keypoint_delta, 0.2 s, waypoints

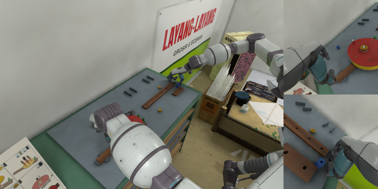R 332 846 1226, 1 100 0, -88 1 47, 15, tips 24 33 133, 26 82 135, 8 54 93. L -135 675 532, 1 100 -1, 64 -1 -76, 27, tips 24 -25 133, 25 -91 135, 8 -54 93. Base. Camera 1677, 4 63 78, 100 -7 0

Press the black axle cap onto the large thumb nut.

R501500500495501502503501497t500502500i500499500m501500500 L500500500503500496497500503t501500500i500500500m500500500 B500500500
